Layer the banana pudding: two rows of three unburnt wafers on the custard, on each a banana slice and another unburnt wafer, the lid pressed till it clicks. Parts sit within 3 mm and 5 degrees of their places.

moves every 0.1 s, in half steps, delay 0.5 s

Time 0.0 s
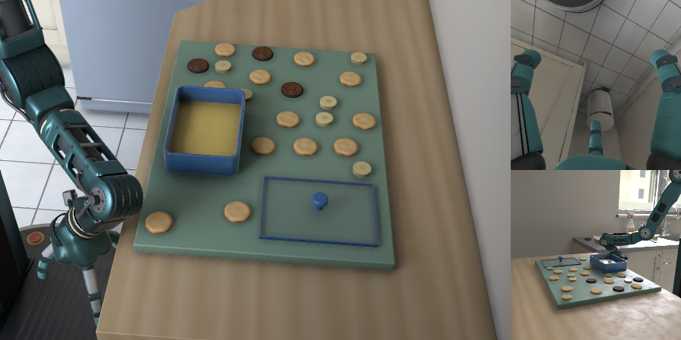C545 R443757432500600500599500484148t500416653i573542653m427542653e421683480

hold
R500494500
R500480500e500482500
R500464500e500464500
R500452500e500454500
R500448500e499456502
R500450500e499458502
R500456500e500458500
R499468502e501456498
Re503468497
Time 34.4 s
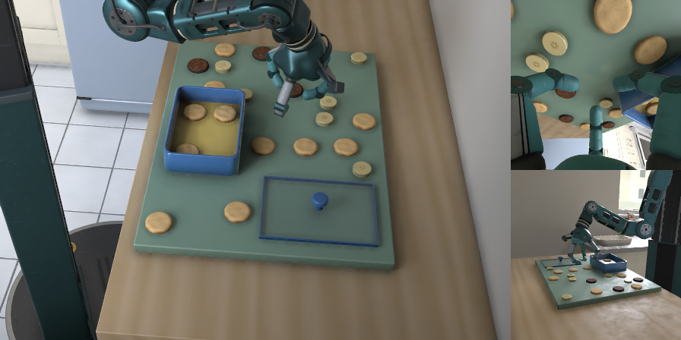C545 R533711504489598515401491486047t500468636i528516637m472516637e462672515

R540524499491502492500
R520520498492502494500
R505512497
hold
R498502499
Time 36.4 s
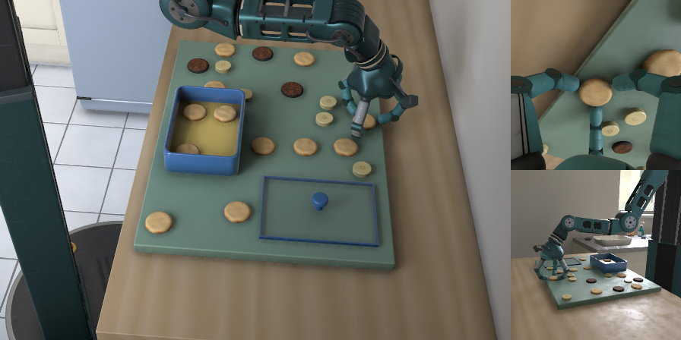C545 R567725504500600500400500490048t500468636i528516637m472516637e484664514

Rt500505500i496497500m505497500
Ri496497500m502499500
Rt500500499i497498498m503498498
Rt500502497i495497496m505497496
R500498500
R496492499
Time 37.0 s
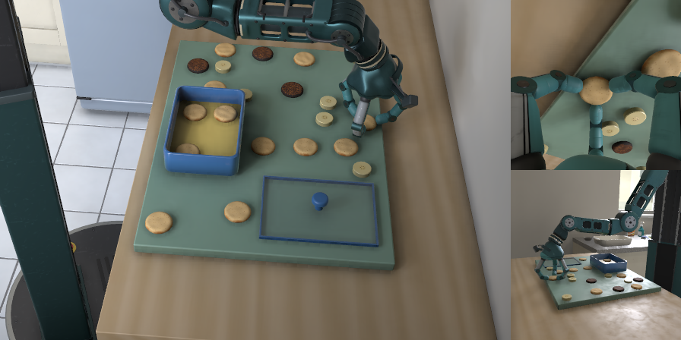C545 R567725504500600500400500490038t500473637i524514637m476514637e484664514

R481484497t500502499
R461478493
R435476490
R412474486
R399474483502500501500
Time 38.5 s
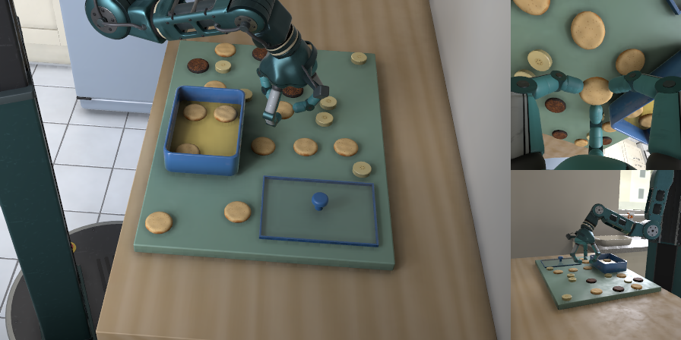C545 R523713497497600506400497492037t500473636i523513637m476514637e452674518

R418502483517504514500
R443510486515502513500
R470516493511500509500
R490512497505500507500
R498506499
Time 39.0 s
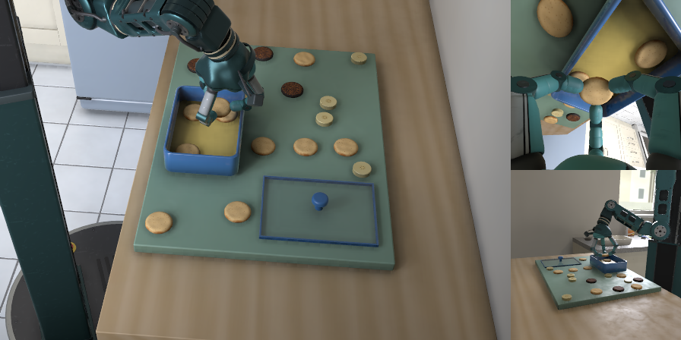C545 R495708492489598517401490493037t500473636i523513637m476514637e442674525

hold
hold
hold
R502500494
R506502490
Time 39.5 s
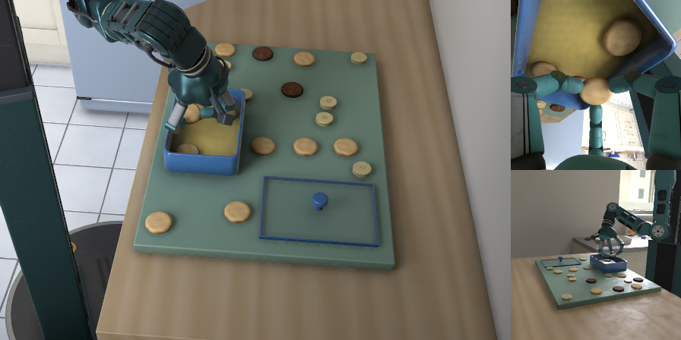C545 R484711490482595527402483493037t500473636i523513637m476514637e442674526

R506510492
R504520495
R500528500
R499530502
R499522502
R500514500t500501500i496498498m504498498
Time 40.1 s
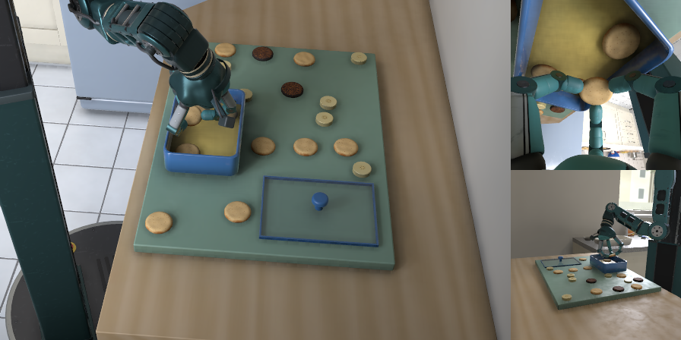C545 R485711489481595527402482493037t500473636i523513637m476514637e443674525

Ri499499499m501499499
Rt500499500i501500500m499500500
Rt500498500i501501500m499501500
Rt500497500i502501500m498501500
Ri503502500m498501500
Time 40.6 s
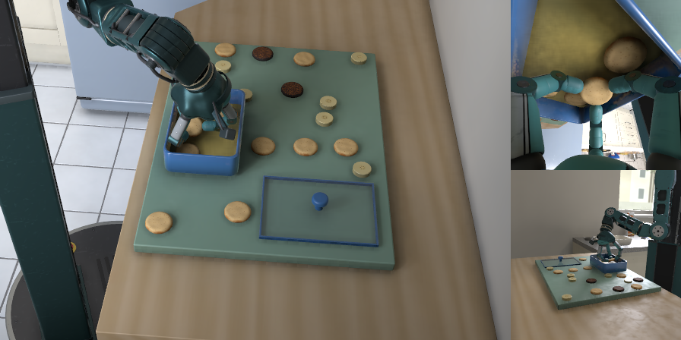C545 R485717489481595527402482493037t500473636i523513637m476514637e442674526

Ri502501500
Rt500499500
hold
R502492501
R503482500500502500500
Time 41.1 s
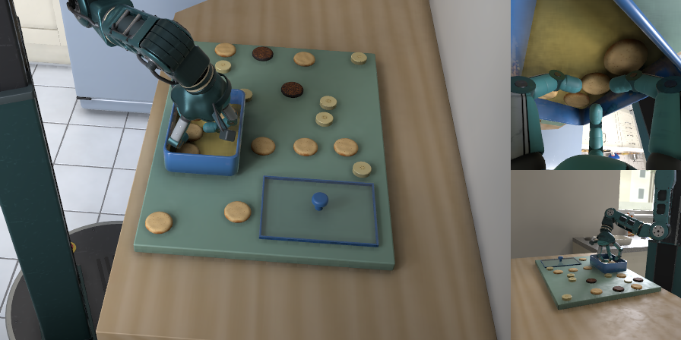C545 R485718489481595527402482493042t500471636i525514637m475515637e442674526

R510466501497502497500
R521454500494502498500
R551456498491504495500
R578466498490506494500
R595484499490506494500
R601500498491506495500
R602512497492506494500
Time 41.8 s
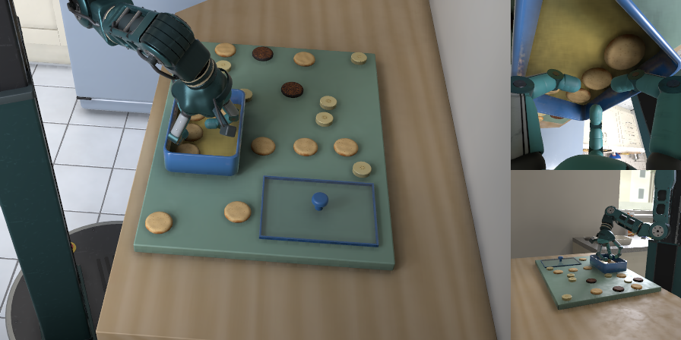C545 R486714489482595526402483494043t500470636i526515637m474515637e443674525

R599516497491506492500t500498501i502501500m498501500
R596520497491504492500
R596522497491504492500t500498500
R598524496491506492500
R599526497490506494500
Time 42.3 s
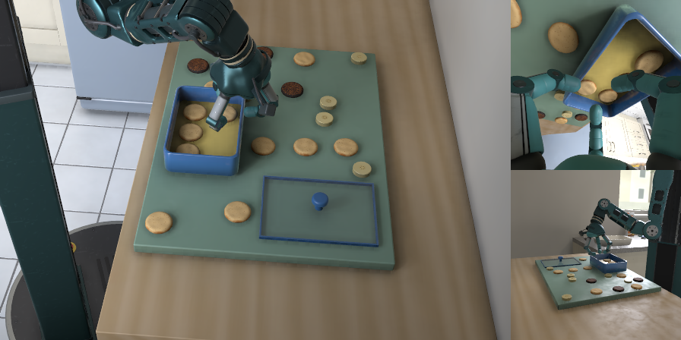C545 R505707488487597518401487500043t500470636i526515637m474515637e449674518

R596528497490506494500
R592530496489504491500
R578528498489504491500
R559526498491506492500
R535522498492504494500
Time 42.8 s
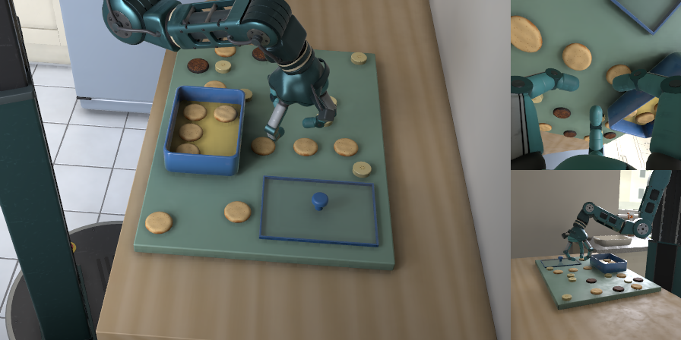C545 R531713487493599511400492505047t500468637i528516637m472516637e462672512

R514518499494502495500
R503510500
hold
R500502500
hold
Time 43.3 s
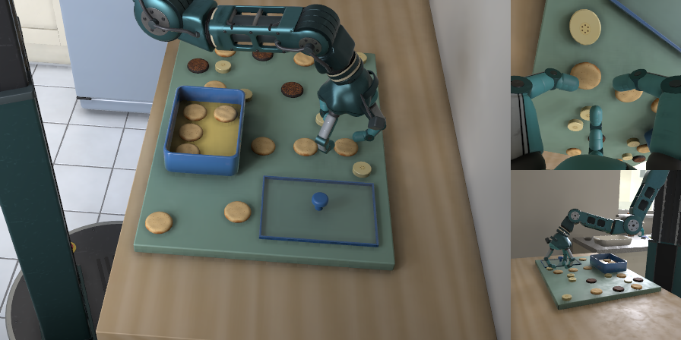C545 R553720486498600503401498510048t500468636i528516637m472516637e475668510

R501500498
R504500495
R506500492
R505506494
R503510497
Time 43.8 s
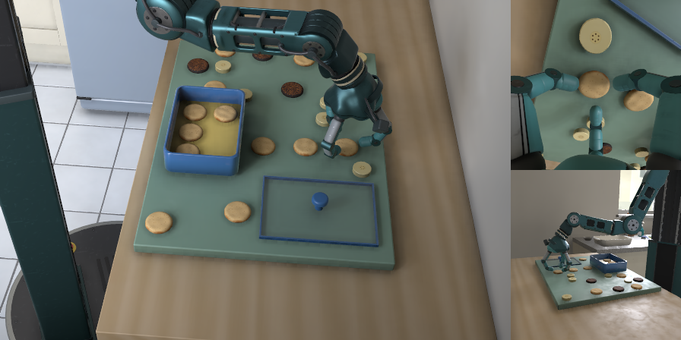C545 R555722486500600500401500511048t500468636i528516637m472516637e476668511

R500514500
R500510500
R500506500
hold
hold
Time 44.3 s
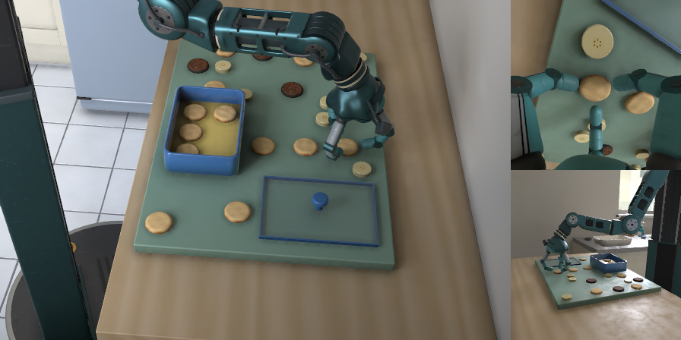C545 R556723485500600500401500511048t500468636i528516637m472516637e477667510

Rt500503500i498499500m502499500
Rt500505500i496498500m504498500
hold
Rt500504500i495497500m505497500
Rt500505500i495497500m505497500
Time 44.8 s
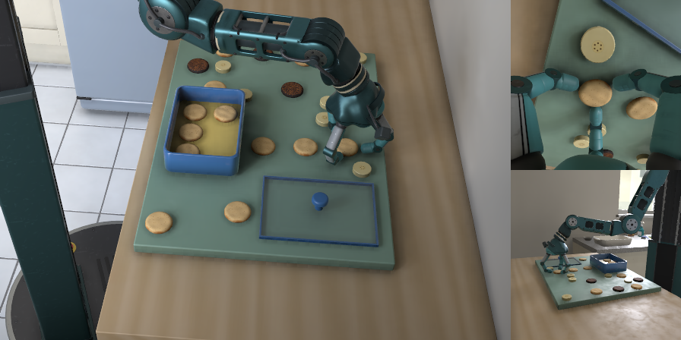C545 R557725485500600500401500511048t500468636i528516637m472516637e477667510

Rm505497500
Rt500501499i498499498m502499498
Rt500503497i495497496m505497496
R500500500t500502497
R497494500i496498497m504498497
R493486499i496498498
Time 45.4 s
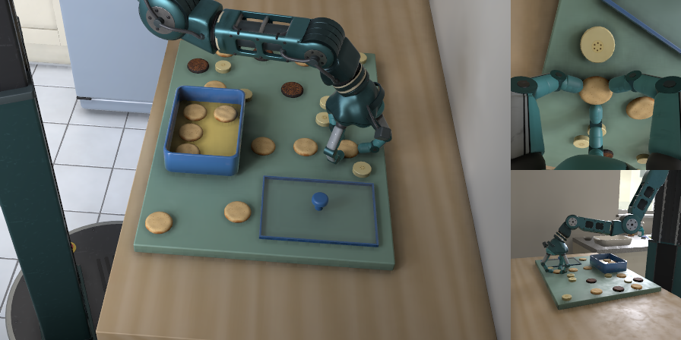C545 R556725485500600500401500511037t500473637i523513637m477513637e477667510

R477480496
R457474492
R431472489
R415468486500502500500
R404468484498508496500t500503499i495497498m505497498
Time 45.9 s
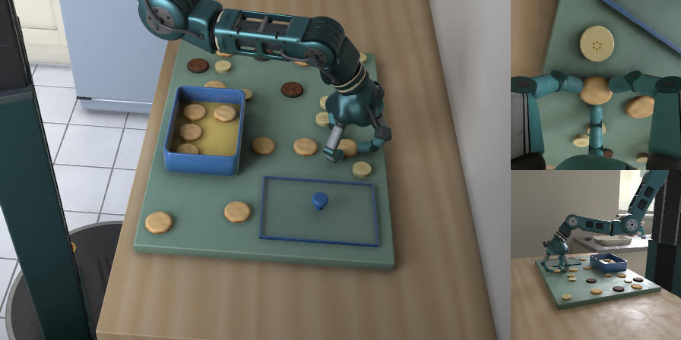C545 R556724485500600500401500511037t500473636i523514636m477513637e477667510

R401470484495516491500
R401472484493520486500
R402474486491524482500
R407476487491526479500
R412480486491528479500
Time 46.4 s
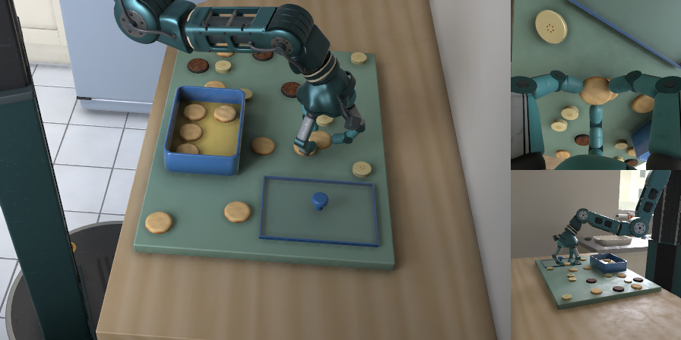C545 R541717483501600500401501512037t500473636i523514636m477513636e466671512

R421484488490528481500
R430490490490528481500
R438496490491528479500
R447502492491526479500
R460508495491522482500
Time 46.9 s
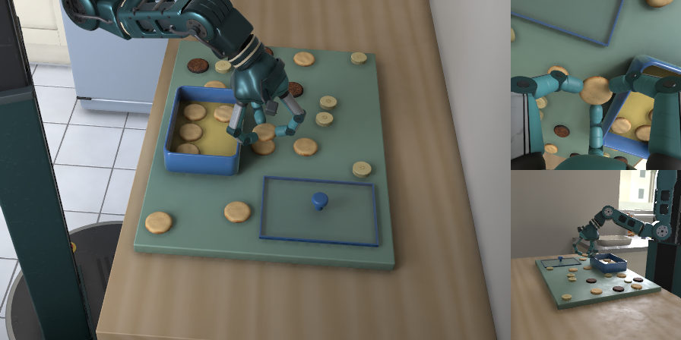C545 R516710479516598491407518531037t500473636i523513637m477513637e441674525

R476512498492518488500
R488512498495512491500
R496510499497508495500
R498506499
hold
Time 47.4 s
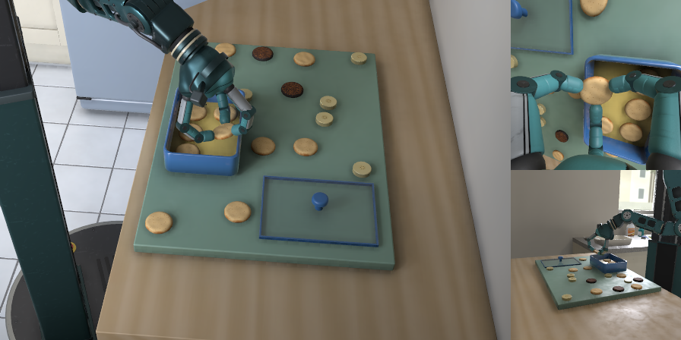C545 R501708476529593480420536549037t500473636i523513637m477513637e424669543

hold
hold
R500508497
R500518494
R500526494
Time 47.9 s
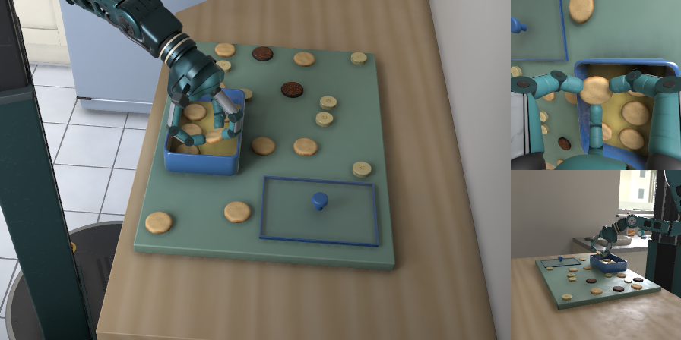C545 R497710475534590472429544555037t500473636i523513637m477513637e419666548

R500526497
R500520500
R499514502t500502499i496498498m504498499
Rt500501499i499499499m501499499
Rt500499500i501500500m499500500
R500500500t500498500i501501500m499501500
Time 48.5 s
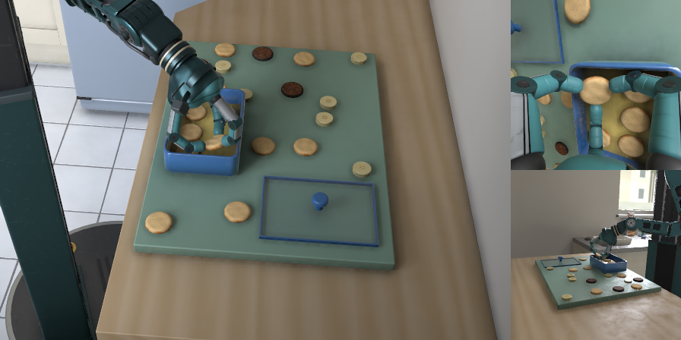C545 R497714475534590472429543555037t500473636i523513637m477513637e420666548

Rt500497500i502501500m498501500
Ri503501500m497502500
Rm498501500
hold
R500498500
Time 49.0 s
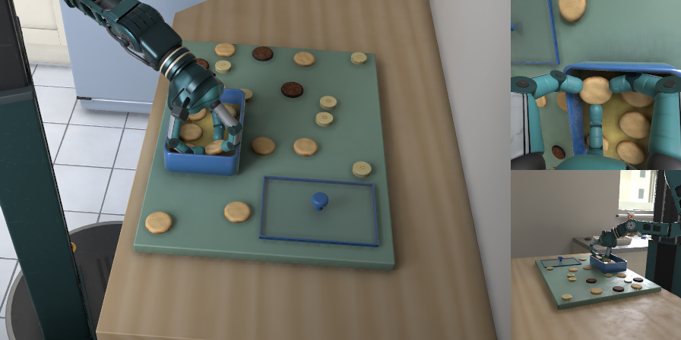C545 R497716475534590472429544555038t500473636i524514637m476514637e420666548

R500492500
R500482500
R498464499502500501500
R496450492505498504500
R481450466508494512500
R466462440512488520500
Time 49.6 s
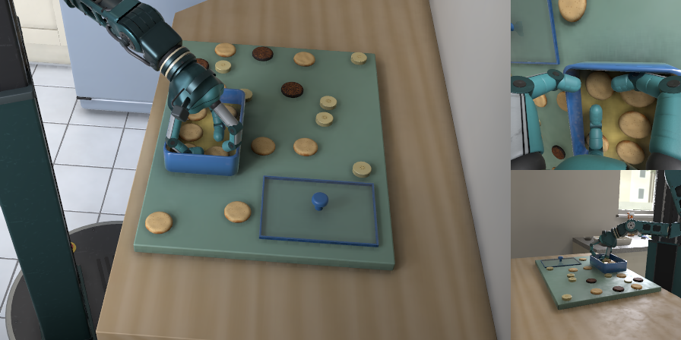C545 R497716475534590472429544555044t500470636i526515637m474515637e420666548

R456486421513486522500
R453508416515486523500t500498501i501501500m498501500
R450524416515486523500
R449532418513486522500t500498500
R451538422513488522500
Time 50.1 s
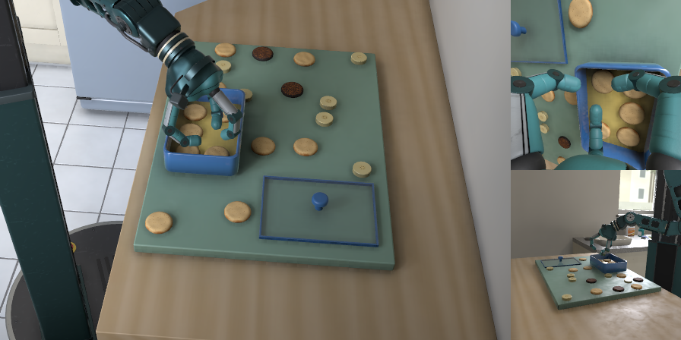C545 R495707472530592476426539555044t500470636i526515637m474515637e425668548

R457542427513488522500
R467546443511490517500
R478546464508492512500
R490536481505496509500
R495524493
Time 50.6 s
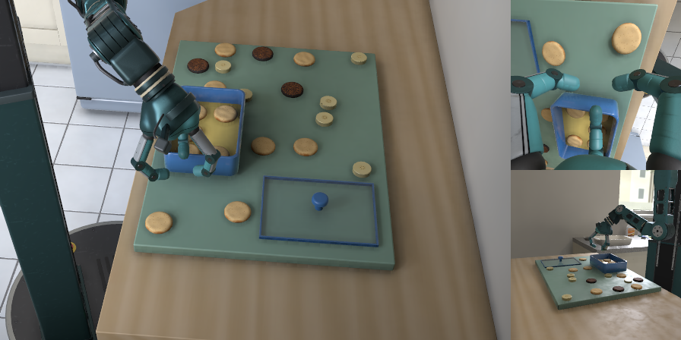C545 R483709452514598490414517548047t500468637i527516637m472516637e444674528

R498512499
hold
hold
R503500497
R504500493
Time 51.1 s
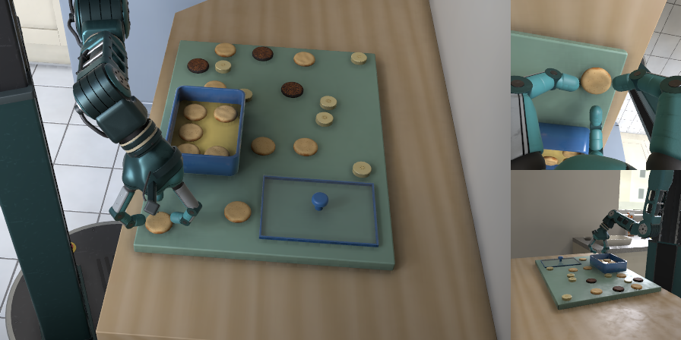C545 R474721439501600500409501542047t500468636i528516637m472516637e447674511

R502506494
R501510498
R502512501
R500510500
R500506500
